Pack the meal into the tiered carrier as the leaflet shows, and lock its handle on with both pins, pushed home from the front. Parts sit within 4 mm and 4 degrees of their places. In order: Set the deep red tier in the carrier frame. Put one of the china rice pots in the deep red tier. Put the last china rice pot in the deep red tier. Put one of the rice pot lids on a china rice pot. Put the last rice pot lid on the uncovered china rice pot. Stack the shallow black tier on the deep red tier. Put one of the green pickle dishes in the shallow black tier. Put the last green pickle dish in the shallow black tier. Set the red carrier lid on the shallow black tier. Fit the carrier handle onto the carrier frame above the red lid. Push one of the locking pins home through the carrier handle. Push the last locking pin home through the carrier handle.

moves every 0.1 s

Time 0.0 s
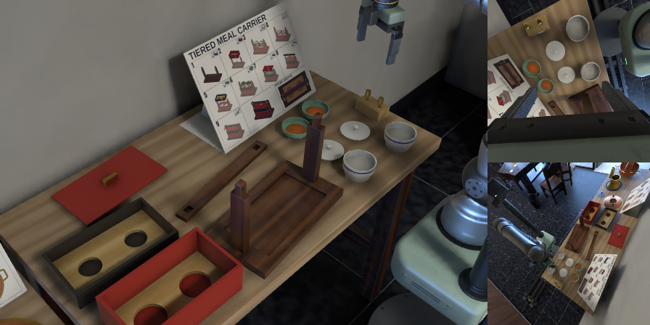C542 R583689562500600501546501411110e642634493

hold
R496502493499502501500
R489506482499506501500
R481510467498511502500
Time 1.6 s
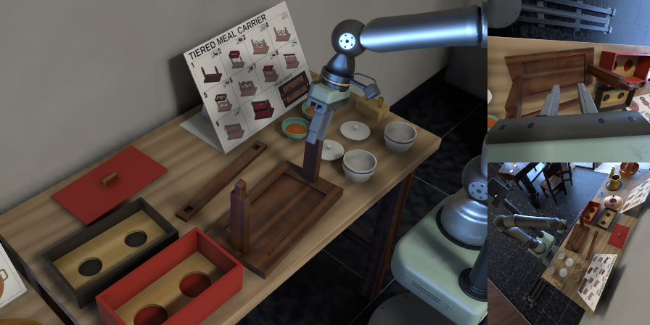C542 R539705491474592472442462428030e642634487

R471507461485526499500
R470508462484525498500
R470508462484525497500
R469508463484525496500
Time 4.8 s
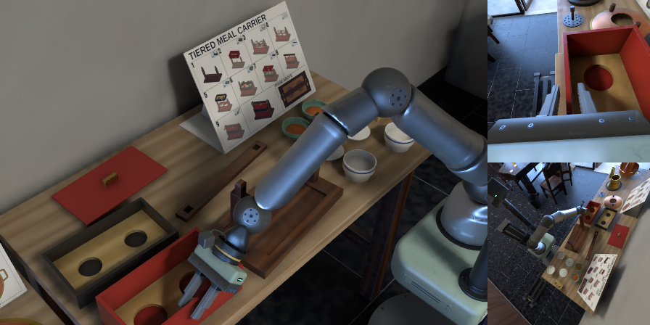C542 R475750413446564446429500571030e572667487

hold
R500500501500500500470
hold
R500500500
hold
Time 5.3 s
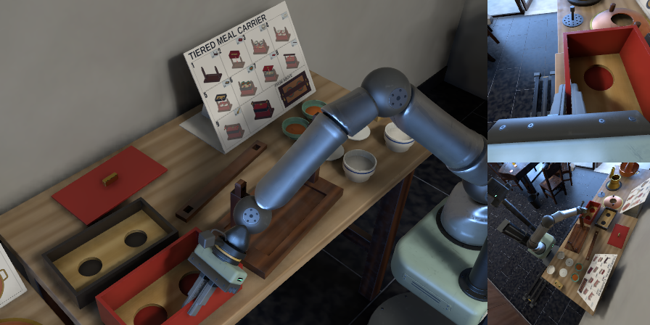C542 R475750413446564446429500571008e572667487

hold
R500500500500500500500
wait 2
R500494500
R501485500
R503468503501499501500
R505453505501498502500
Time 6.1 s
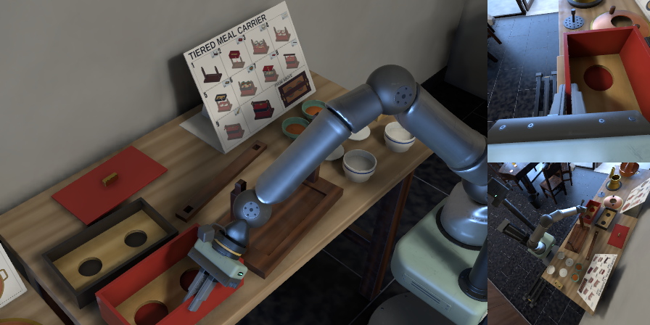C542 R475744413447565445429501570008e576664486

R507448507501497502500e523478502
R507449507501496502500e521481504
R506449508501495501500
R506448507500495501500
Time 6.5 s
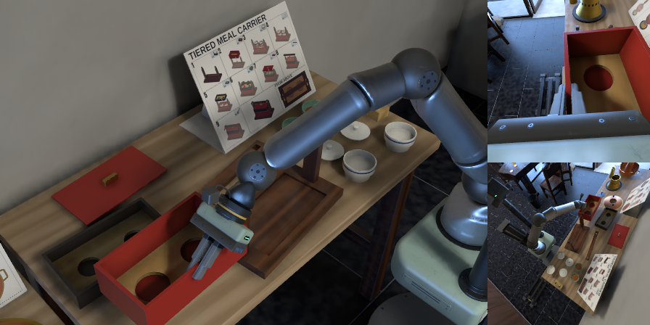C542 R478722416450565442425501566008e585655487

R506449508500496502500
R505449509501497502500
R504449510501498501500
R503450511
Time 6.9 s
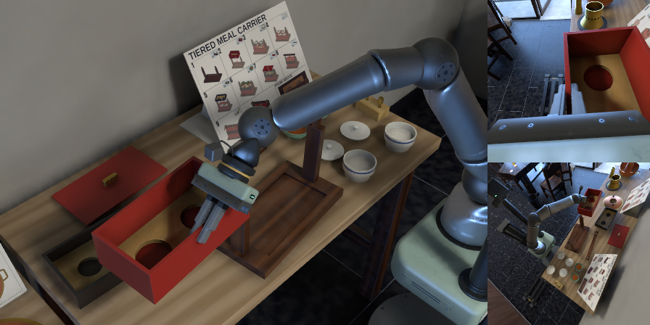C542 R481700420453565440422501562008e592650487

R502454513500499502500
R502461514
R502476512
R502490507
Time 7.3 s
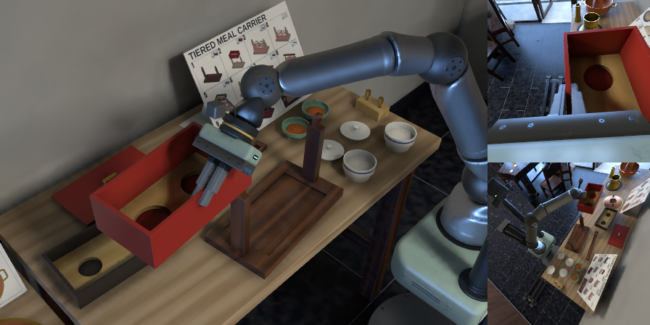C542 R482684425453564440421500562008e596648488

R501496502
hold
hold
R500499501
hold
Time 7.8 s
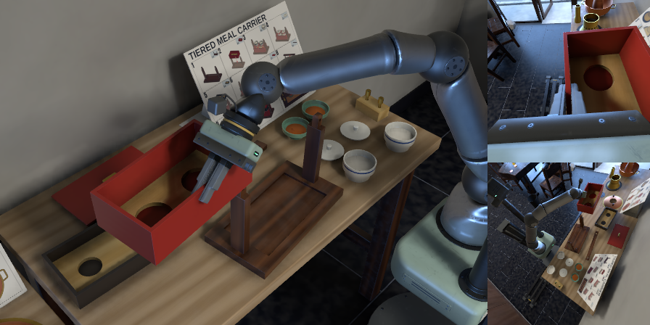C542 R482683426453564439421501562008e596647489

B500493500
B500482500
B501470500
B501459500
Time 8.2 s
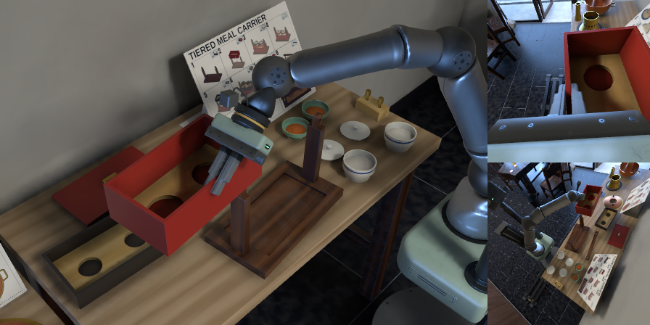C542 R487683431453564439421500561008e601647494

B501449500
B501442500
B501438500
B501437500
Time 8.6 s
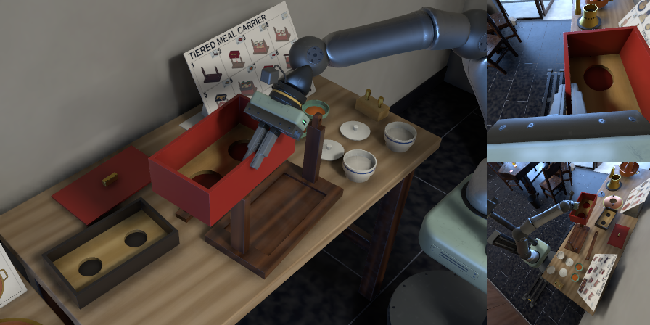C542 R507683451453564439421501561008e618647511

B501438500
B501442500
B501448500
B501456500
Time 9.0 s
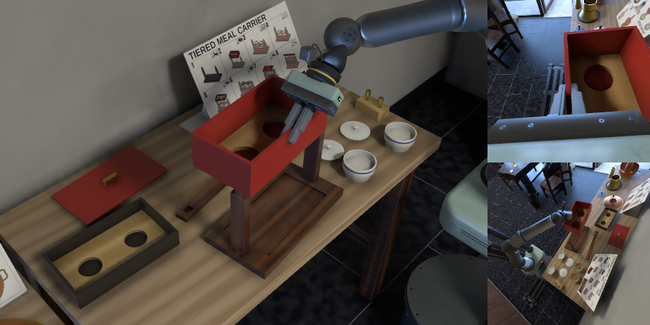C542 R524683469453564439421501562008e637647530

B501466500
B501478500
R499500500501500501500 B500490500
hold
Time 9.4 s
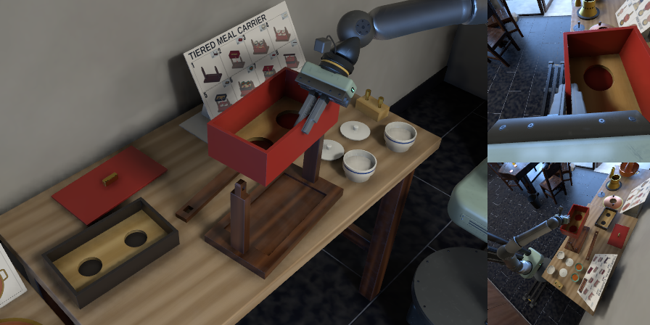C542 R530683475453564439421500562008e644647538

hold
hold
hold
R503499503
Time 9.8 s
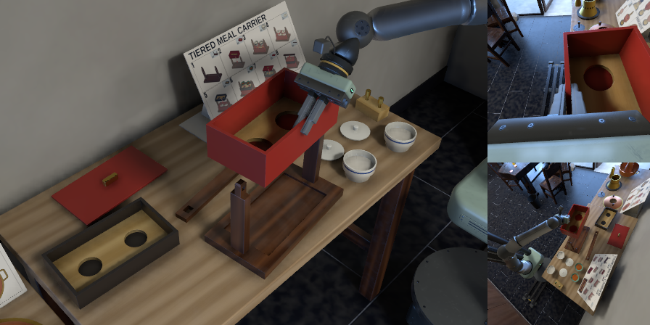C542 R530683475453564439421500562008e644647537

R505500506
R509504509
R512509511
R510508509
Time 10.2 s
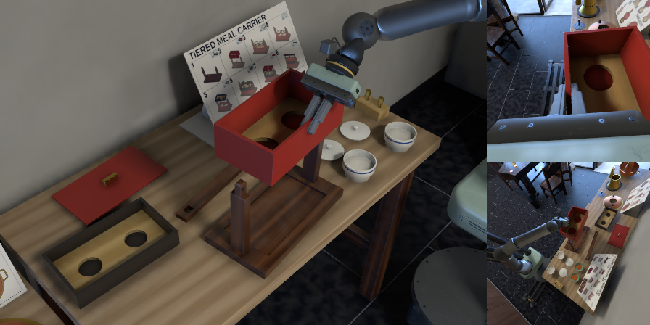C542 R534686479453564439421500562008e648645539

R506506506
R503503502
hold
hold
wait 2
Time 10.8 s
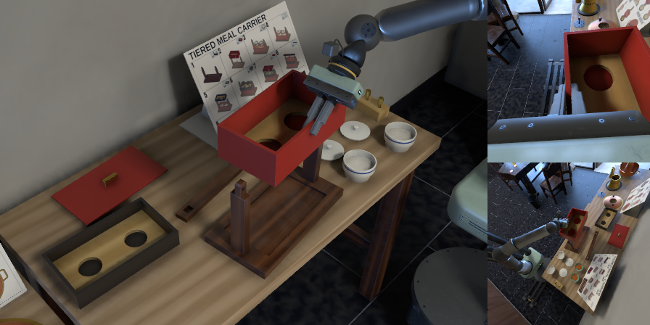C542 R535688480453564439421500562008e650644540

R499503501
R499510501501499502500
R499521501
R500530501501500501500
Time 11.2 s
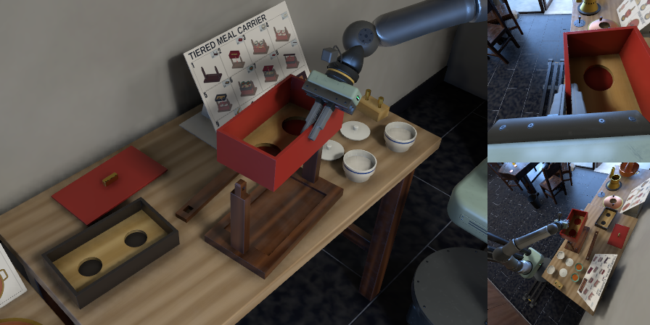C542 R535693480453564439421499561008e649645541

R501536500
R501537500
R500537501
R500537501
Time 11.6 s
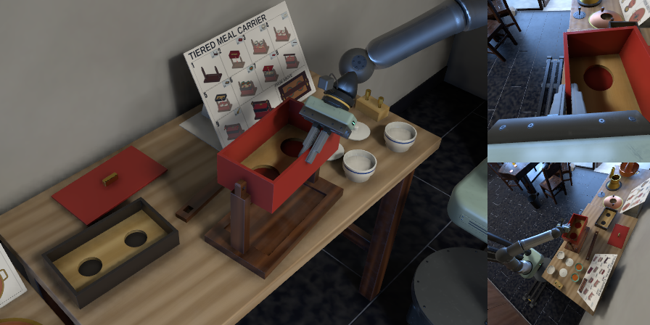C542 R534710480453564439421499561008e645647543

R501537500
R501536501
R501536501
R501537501
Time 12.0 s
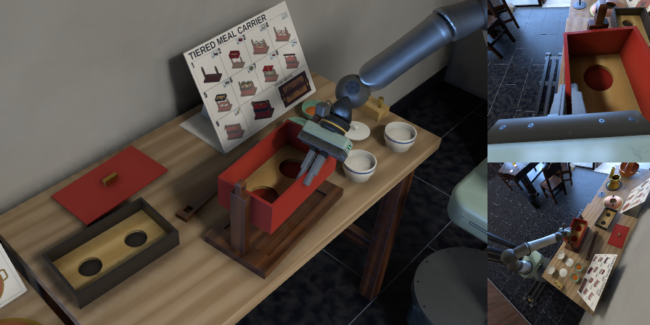C542 R535726480453564439421499561008e639651546

R500537500
R500535501
R501529501
R501520501
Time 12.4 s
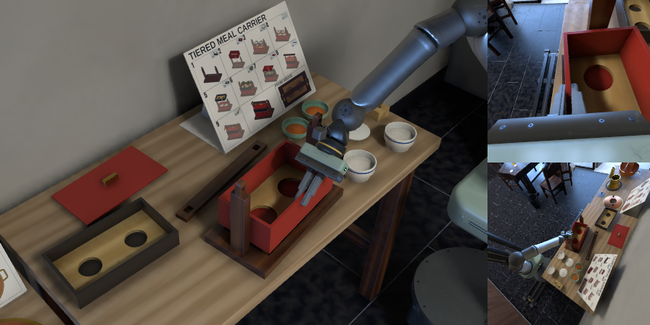C542 R535742480453564439421499561008e631657551

R501512500
R501506500
R500502500
hold
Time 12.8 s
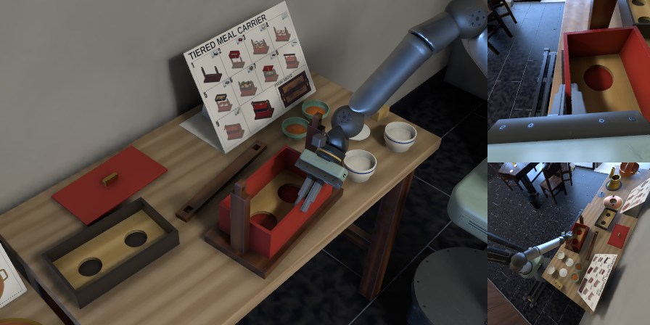C542 R535746480453564439421499561008e629659553

hold
R500501500500500500514
hold
hold
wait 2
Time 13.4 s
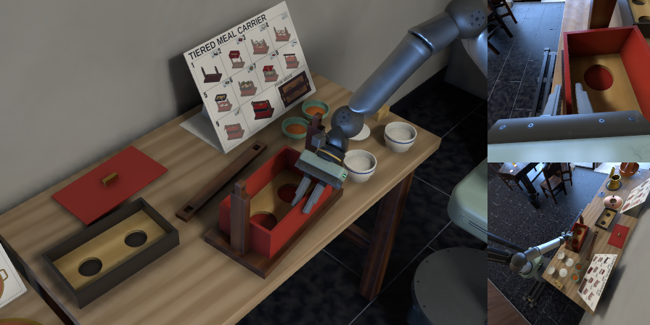C542 R535746480453564439421499561022e629660553

hold
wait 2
R501494502
R503487505
R506480507
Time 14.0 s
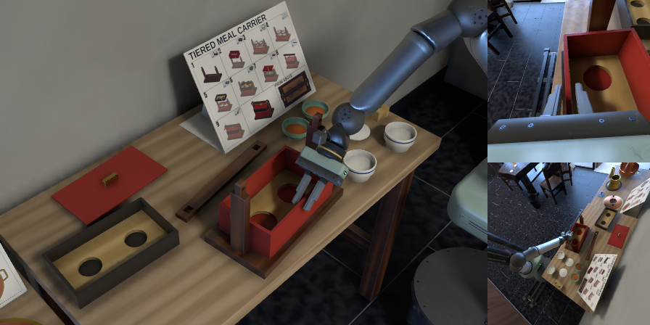C542 R535743481453564439421499561022e631658553

R508477507500502500500
R516477504500507500500
R525479501500513499500
R535480507500520499500
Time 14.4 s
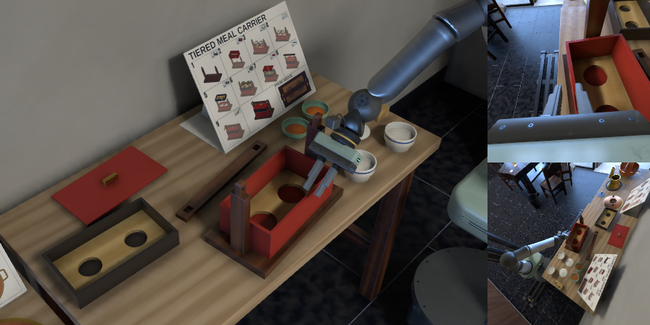C542 R542733483447564445428500569022e643649550

R542483517500525500540
R541489527501528500540
R535496534501529499540
R530500535500529499540
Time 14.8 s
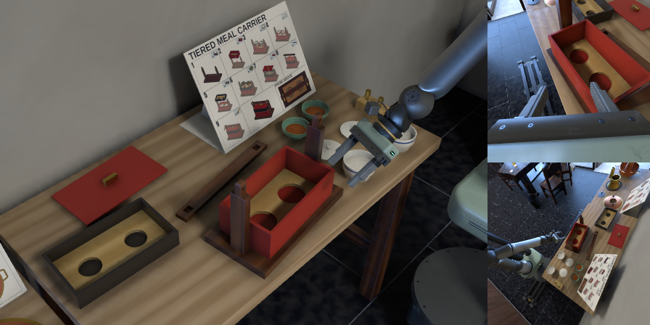C542 R559728494430565471461500592072e667638543

R526504537500529500532
R523506536501529500500
R521506535500529499500
R521507535500529498500
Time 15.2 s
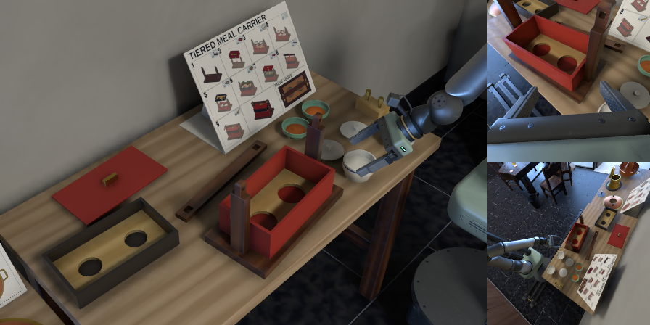C542 R570730510424565503504500600104e679635538

R521508534500529498500
R520509534500529499500
R520509534500529499500
R522510534500529499500
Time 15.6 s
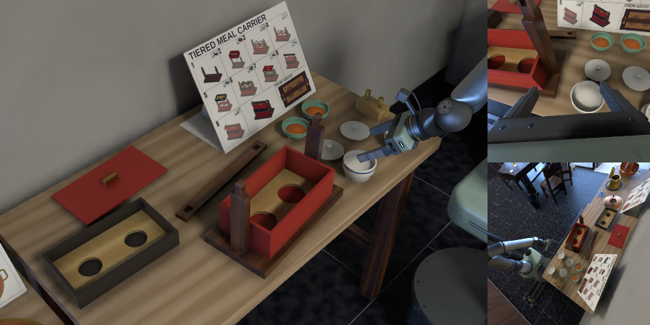C542 R579733525433566535546500589104e679635537

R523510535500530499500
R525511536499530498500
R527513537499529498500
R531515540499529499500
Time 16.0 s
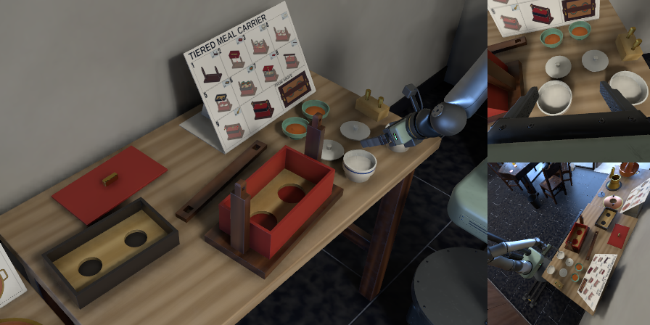C542 R590738541456568559580500560104e674636539

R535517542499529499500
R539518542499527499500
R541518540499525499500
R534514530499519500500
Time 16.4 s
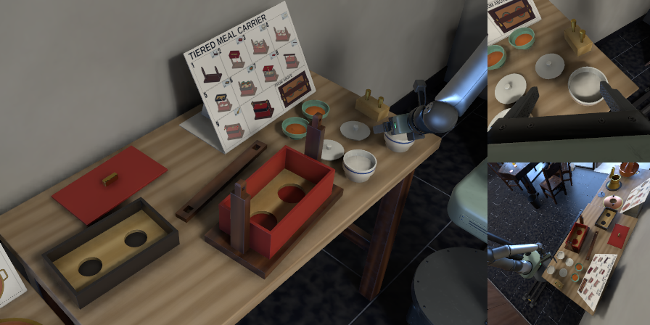C542 R607746560483569570597500523104e671637541

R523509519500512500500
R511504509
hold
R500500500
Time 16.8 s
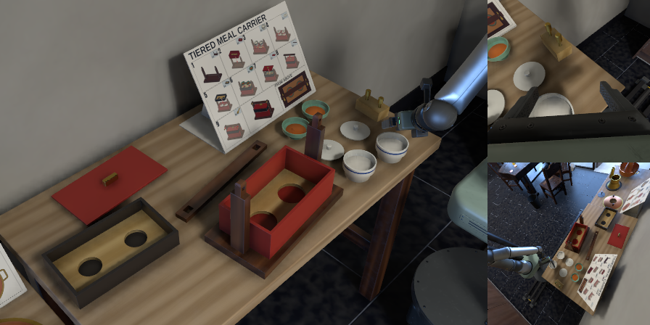C542 R613748565491569572599500512104e671637542

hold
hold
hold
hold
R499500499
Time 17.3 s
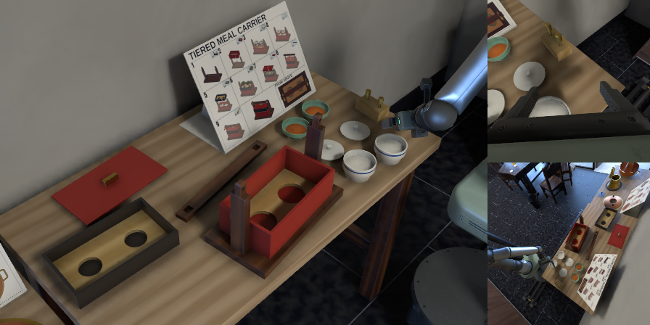C542 R613748565491569572599500513104e671637542

hold
hold
hold
R495500495499498500500
R489501489499494500500
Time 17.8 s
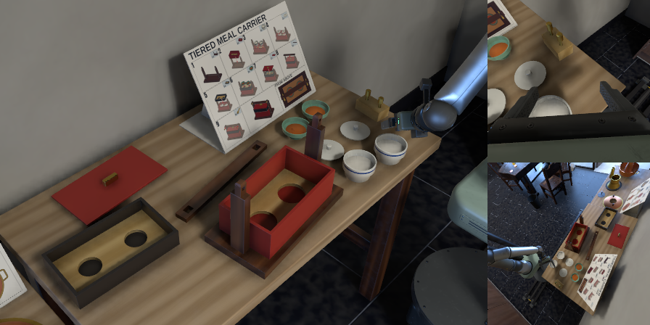C542 R612748564490570571599500514104e671637542

R484501483500490500500
R481502479500488500500
R483507481500489500500
R487512486500492500500
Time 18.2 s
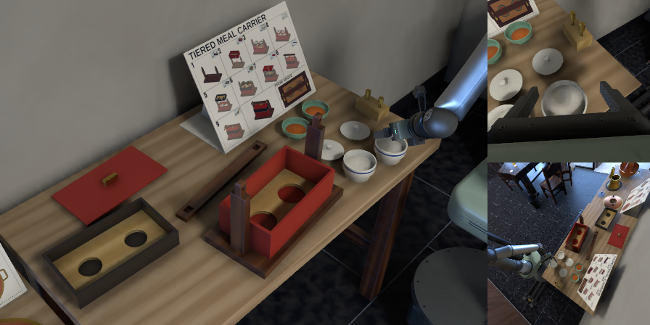C542 R606749557480570569596500527104e667638542

R493515492500495500500
R498516498
R500513500
R500509500
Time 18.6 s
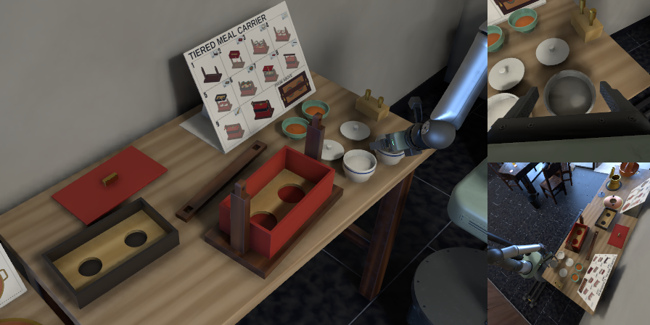C542 R603756554476570568594500533104e659640543

hold
hold
R500500500
R500501500500500500460
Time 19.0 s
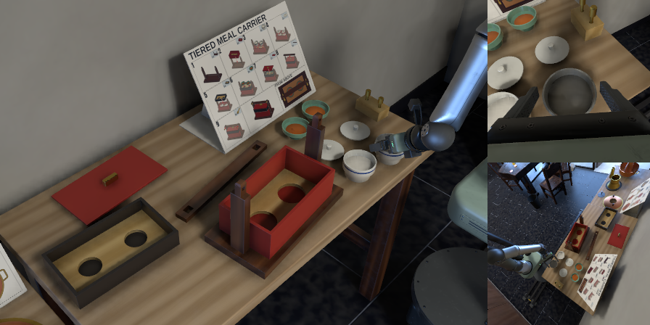C542 R603757554476570568594500533104e658641543

R500500500500500500460
R500500500500500500460
R500500500500500500490
R500500500500500500490
R500500500500500500490
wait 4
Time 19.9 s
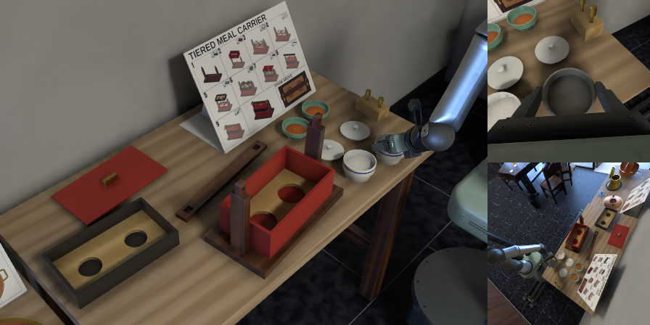C542 R603757554476570568594500533088e657641543

R500493500
R499484499500499500500
R496470495500497500500
R491459489500494500500
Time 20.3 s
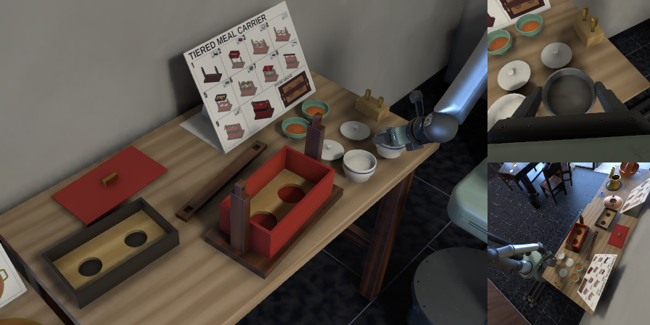C542 R602748552474570567593500536088e665638542

R485457480500491500500
R479461474500490500500
R473468469500488500500
R469473466501487501500
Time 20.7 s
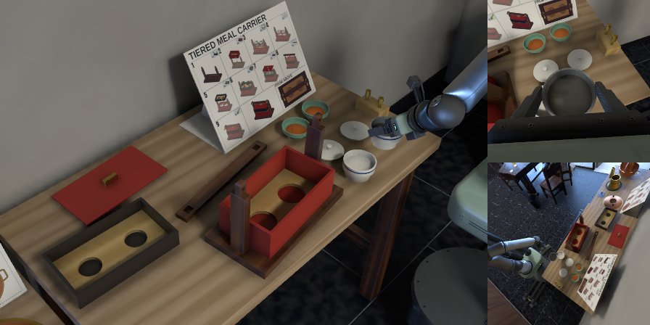C542 R592732540463570561586500552088e677636538

R466479464501486501500
R465483464500485500500
R463485464500485500500
R462488464500485501500
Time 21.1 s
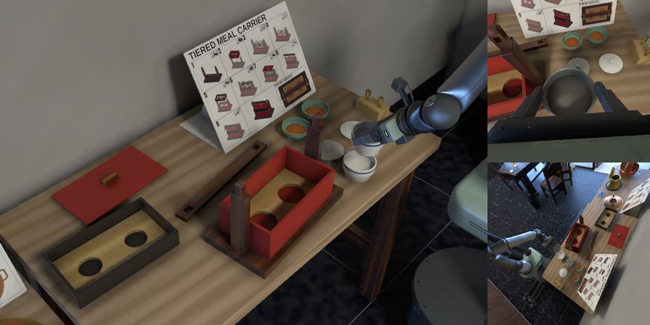C542 R576725524451570552572499569088e670637538

R460491465500486501500
R460492466500487500500
R459494467499488500500
R458496468499490501500
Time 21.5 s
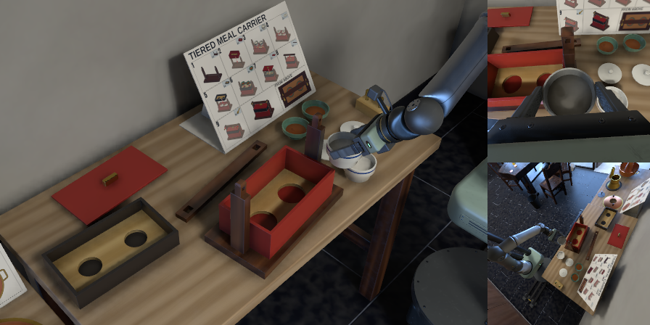C542 R561722511443570543560500580088e656641539

R457498469500491501500
R457499470500493501500
R457499472500495501500
R455501473500495500500
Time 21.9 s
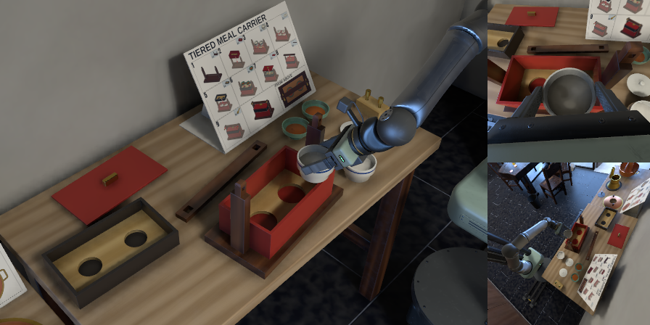C542 R540721496438570536550500587088e639650536

R454503475500496500500
R454504477500497501500
R454506478500496501500
R456508481500496501500
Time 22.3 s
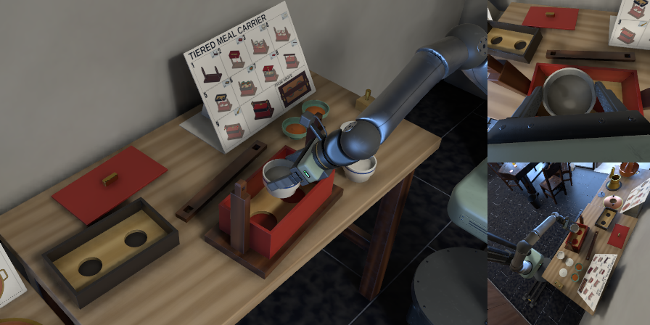C542 R520723485437570532545499589088e623665528

R467508488
R480506493500499501500
R491503497
hold
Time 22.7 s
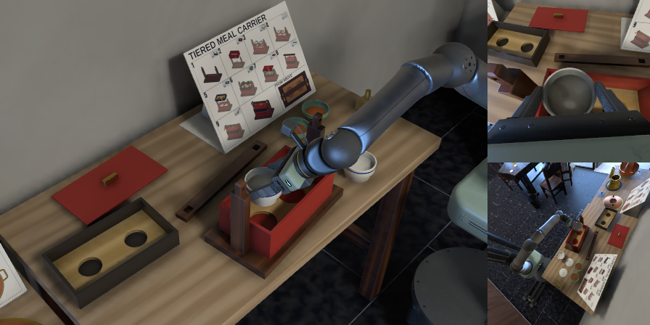C542 R512726482436570532544500590088e617673523

hold
hold
hold
R500504500
R500510500
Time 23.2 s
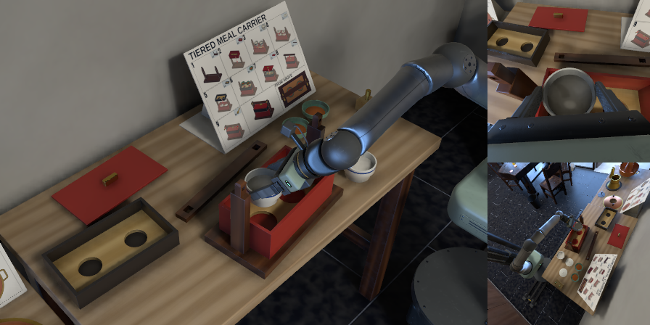C542 R512726482436570532544500590088e617674523

R500522500
R501531500
R501536500
R500536500
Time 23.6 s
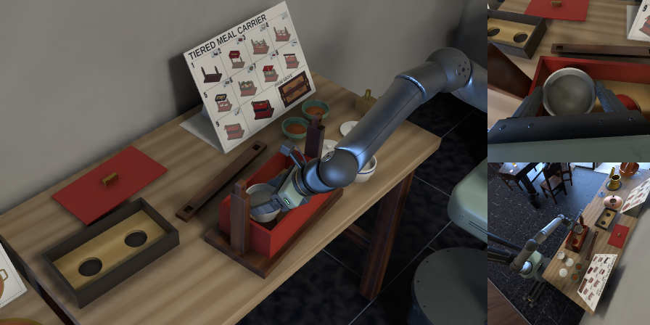C542 R512741482436570532544500590088e615677523

R500530500
R501521500
R501513500
R500507500
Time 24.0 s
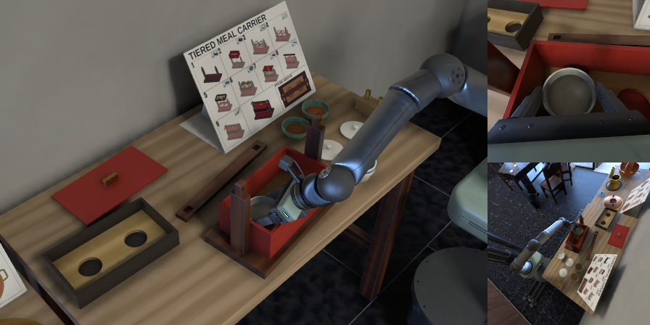C542 R512750482436570532544500590088e613680523

hold
R500500500500500501500
hold
hold
R500501500500500500510
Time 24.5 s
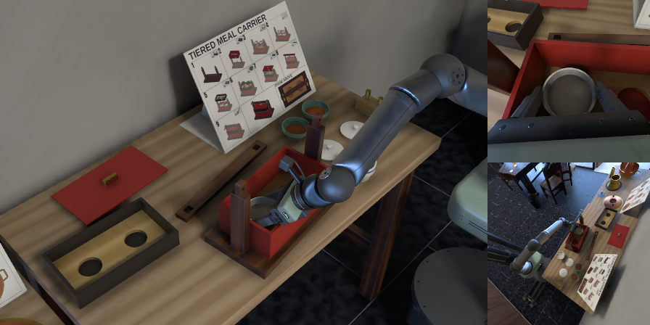C542 R512750482435570531544500590088e613680522

R500501500500500500507
hold
hold
R499500500
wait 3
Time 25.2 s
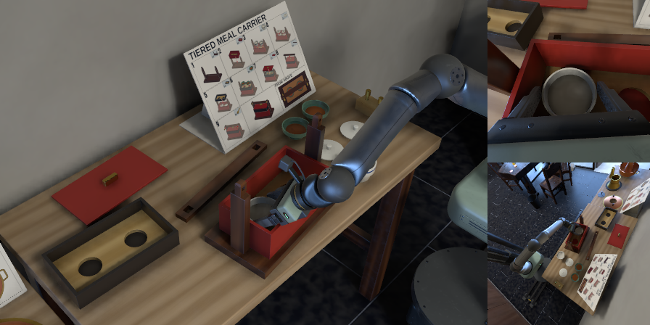C542 R512750482435570531544500590095e612680522

R502494499
R505487498
R509479496
R511476495
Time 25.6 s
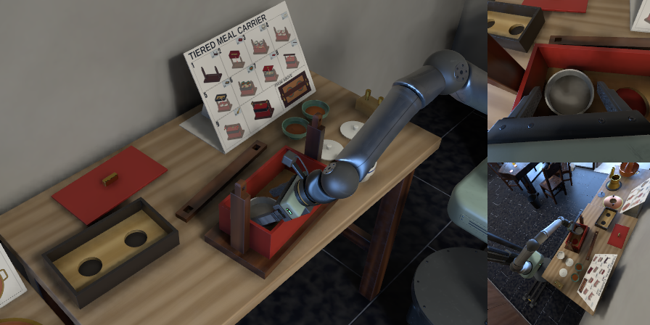C542 R514745481435569531544500590095e614677523

R511477497
R513482501
R523487512
R535490523500501500509
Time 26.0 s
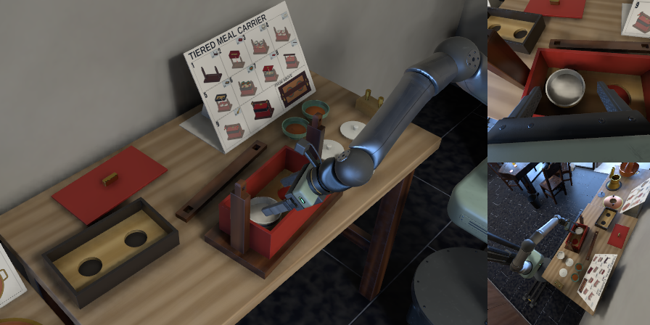C542 R521737483435569531544500590095e620669526

R544491532500503500500
R549491535500506500500
R552491537500508499500
R553493538500510499500e539471516
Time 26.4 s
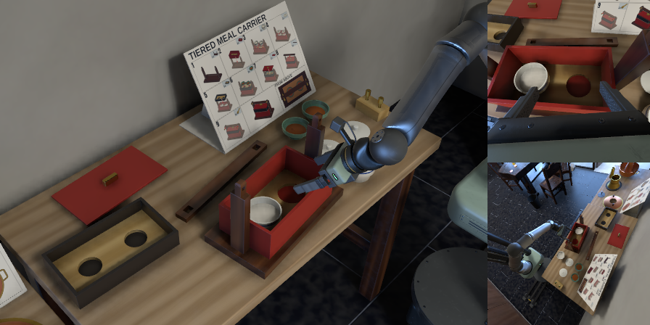C542 R542733498437569536550501586104e636653535

R553495540500512499500
R552499540500512499500
R549507540500511499500
R545517541500511499500
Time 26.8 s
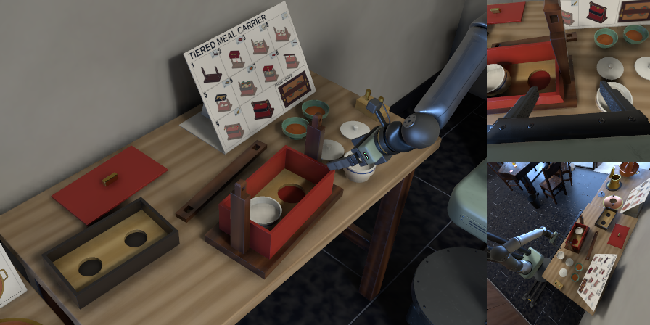C542 R564733516444569546564501577104e654642539

R539528541500509499500
R533534538501507499500
R523530528
R514521518500502500500
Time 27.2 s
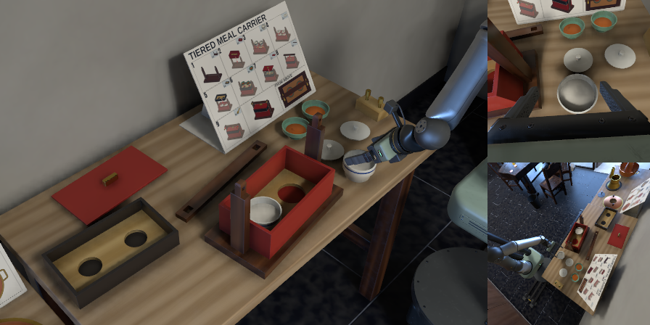C542 R578745531449569551571500570104e659640540

R507510509
R502503502
hold
hold
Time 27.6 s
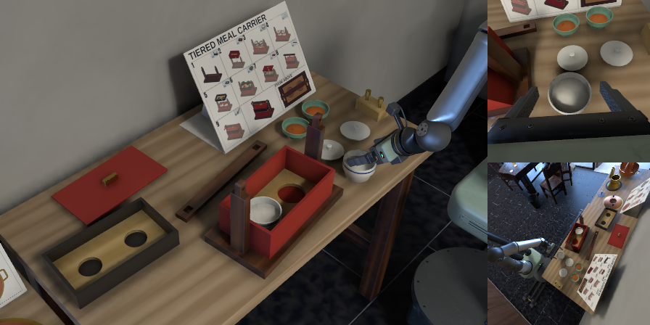C542 R580748534450569552572500570104e658641541

R498506501
R497512502
R496517504
R497517504500499500500
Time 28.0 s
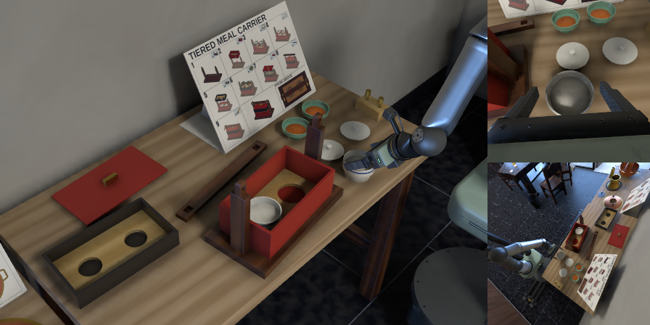C542 R579754535450569552572500570104e653643541

R497514503
R498509502
R499505501
hold
